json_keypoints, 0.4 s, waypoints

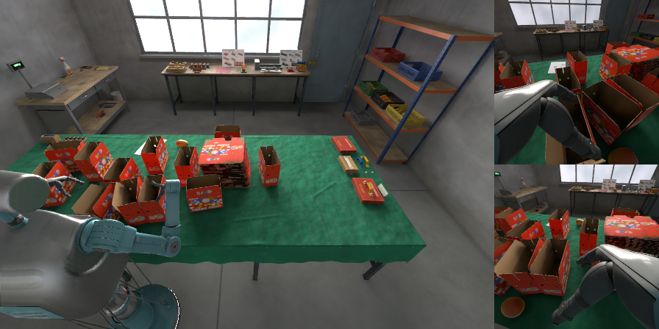R 421 -241 400, -10 61 -79, 98 -8 -18, 96, tips 15 -12 123, 21 104 125, 4 106 125. L 441 273 399, -6 -62 -78, -99 -7 14, 96, tips 15 12 123, 21 -106 124, 4 -106 125. Base. Camera -328 -730 1322, 74 0 -67, 1 -100 1
{"right": {"points": [432.6, -314.3, 494.3, 364.2, -236.4, 410.4, 477.9, -245.7, 389.3], "thumb": [15.4, -12.2, 123.0], "index": [21.0, 104.0, 124.8], "middle": [3.8, 106.1, 125.4]}, "left": {"points": [449.0, 347.0, 493.2, 384.1, 268.5, 407.3, 498.7, 276.7, 391.5], "thumb": [14.9, 12.0, 122.5], "index": [21.0, -105.8, 124.2], "middle": [4.3, -106.4, 125.0]}, "base": [0.0, 0.0, 0.000]}

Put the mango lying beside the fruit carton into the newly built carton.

{"right": {"points": [431.6, -315.5, 493.3, 363.3, -237.1, 410.0, 476.9, -246.7, 388.5], "thumb": [15.6, -12.7, 122.9], "index": [21.1, 104.8, 124.5], "middle": [3.8, 106.2, 125.3]}, "left": {"points": [447.6, 346.2, 493.8, 384.0, 267.5, 407.1, 498.8, 275.8, 392.9], "thumb": [15.0, 12.6, 122.5], "index": [20.9, -104.5, 124.3], "middle": [4.3, -105.9, 124.7]}, "base": [17.4, 42.9, -0.032]}
